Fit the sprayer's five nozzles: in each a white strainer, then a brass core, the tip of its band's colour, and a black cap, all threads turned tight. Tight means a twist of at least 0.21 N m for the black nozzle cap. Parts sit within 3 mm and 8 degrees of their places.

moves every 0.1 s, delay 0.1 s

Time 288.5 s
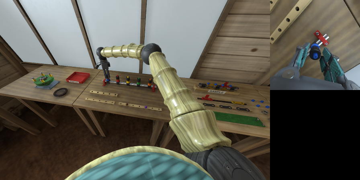C544 R431639452500600500456500590044e525555381 E478543

R499500500500448500500e501504500
R500499499500448500500
R500499499501451500500
R500500500501462500500
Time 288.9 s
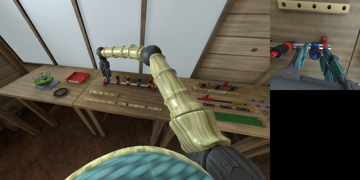C544 R431639452500600500405500532044e526557381 E478543

R500500500500475500500
R500499500500488500500
hold
R500500500500500500500
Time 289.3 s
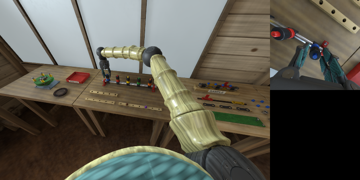C544 R431639452500600500400500491044e527559381 E478543

R500500500
R500500500500504500480
R500500499500513500500
R500500499500525500500e496492499
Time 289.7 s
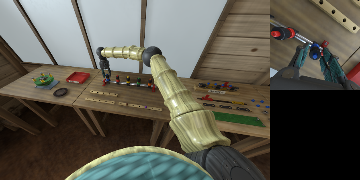C544 R431639452500600500400500493041e527559381 E478543

R500500499500539500500
R500500499499549500500
R500500499499552500500
R500500499500553500500e496489497
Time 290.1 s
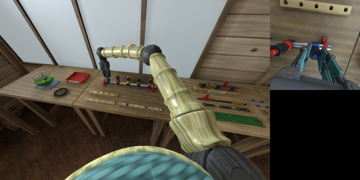C544 R431640452500600500411500546030e526556381 E478543

R500500499500552500500
R500500499499552500500
R500500499499553500500
R500500499499553500500
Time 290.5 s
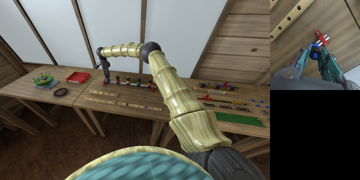C544 R431639452500600500470500595030e524552380 E478543

R500500499499553500500
R500500499499553500500
R500500499499553500500
R500501499499552500500e492491496
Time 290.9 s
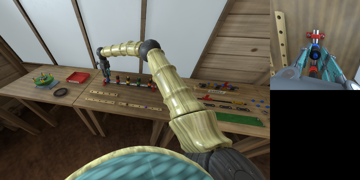C544 R431639452500600501548499588030e522549379 E478543

R500501499499552500500
R500501499499553500500
R500501499499553500500
R500501499499553500500
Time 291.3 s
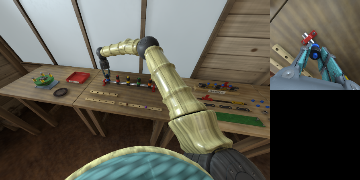C544 R431639452500600501596500527030e519545377 E478543

R500501499499553500500e493492495
R500501499499552500500
R500501499499552500500
R500501499499553500500e490490493
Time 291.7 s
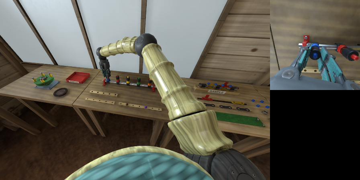C544 R431639452500600500587500450030e515542375 E478543

R500501499499553500500
R500502499500554500500
R500502499500551500500
R500502499499540500500
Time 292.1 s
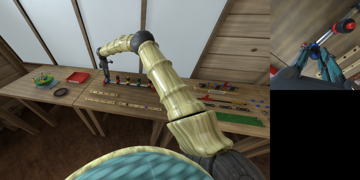C544 R431639452500600500524500403030e511537372 E478543

R500502499499523500514e498500499
R500502499500501500500
R501501499500481500500
R501498500500463500500
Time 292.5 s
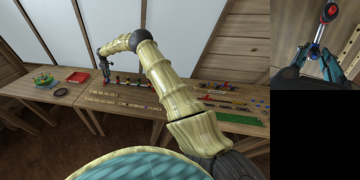C544 R431640452500600500489500401045e510536371 E478543

R500498500500452500500
R499500500500449500500
R500500500500449500500
R499500500500449500500
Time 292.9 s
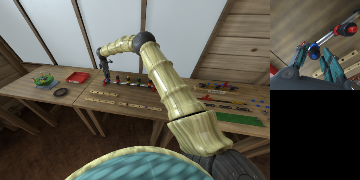C544 R431640452500600500552500414044e514540374 E478543

R500499500500449501500
R500500499500449501500e508506504
R500500499500448500500
R499499500501448500500
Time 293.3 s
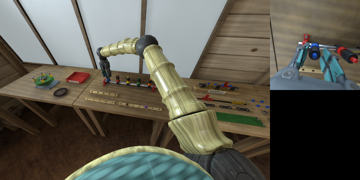C544 R431640452500600500597500475044e518544376 E478543

R499499500501449500500
R500500500500449500500
R500500500500449500500
R500500500500449500500
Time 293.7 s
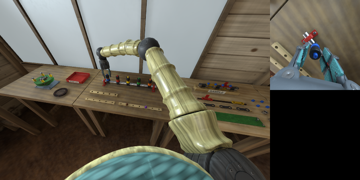C544 R431640452500600500586500550044e520548378 E478543

R500500499500449500500
R500500499500449500500e504506502
R500499500500449501500
R499499500500449500500
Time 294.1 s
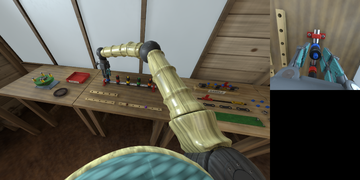C544 R431640452500600500526500596044e523551379 E478543

R500500500500449500500
R500500500500449500500
R500500500500448500500
R500499500501448500500
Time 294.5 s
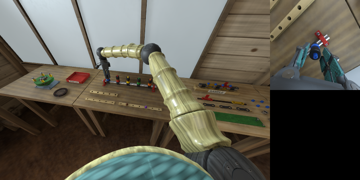C544 R431640452500600500451500587044e525555380 E478543

R500500499501449500500e504503501
R500500499500449500500
R499500500500453500500
R499500500500463500500
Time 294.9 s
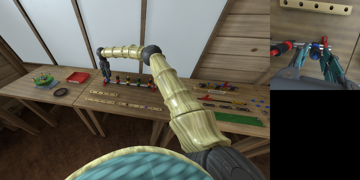C544 R431640452500600500404500527044e526557381 E478543

R500499500500475500500
R500499500500488500500
hold
hold
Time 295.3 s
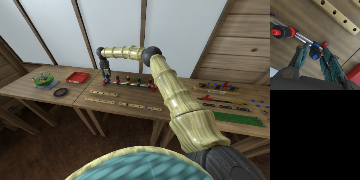C544 R431640452500600500401500488044e526559381 E478543

hold
R500500499500510500480
R500500499500522500500e498494499
R500499500500535500500e495487497
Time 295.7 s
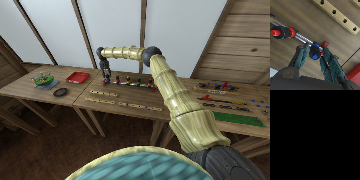C544 R431640452500600500400500494043e526559381 E478543

R500499500500546500500
R500499500500552500500
R500499500500553500500
R500499500499553500500
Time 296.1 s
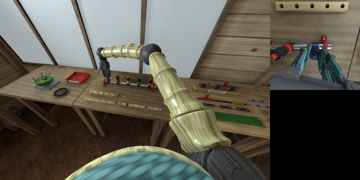C544 R431640452500600500416500555030e525555380 E478543

R500499499499553500500
R500499499499553500500
R500499499499552500500
R500499499499552499500e494490495
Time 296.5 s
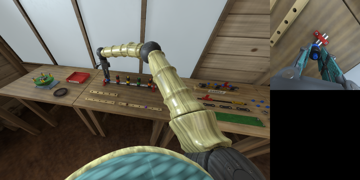C544 R431640452500600500481499598030e524552379 E478543

R500499499499553499500
R500500499499553500500
R500500499499553500500
R501500499499553500500
